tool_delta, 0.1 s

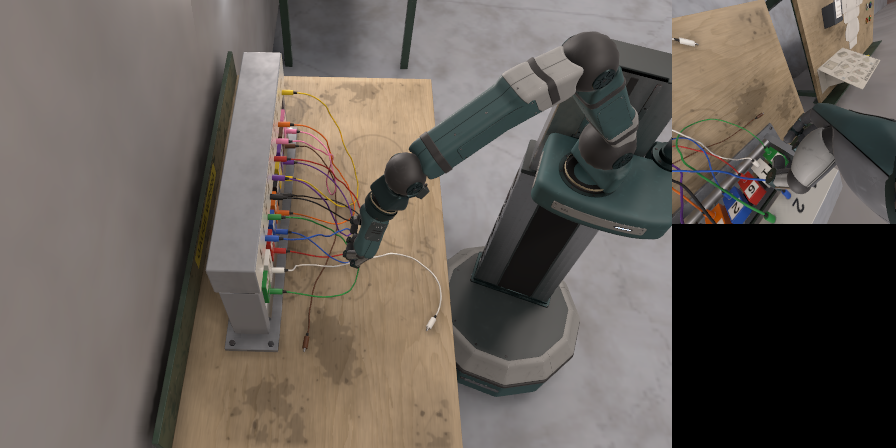R 26 1027 619, -47 77 44, -13 43 -89, 13, tips 18 27 107, 17 67 107, 7 43 74. Base. Camera 1340, 0 84 54, 100 0 0

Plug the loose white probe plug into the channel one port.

R500501501500500500501t500500500i500500500m500500500 B487500516
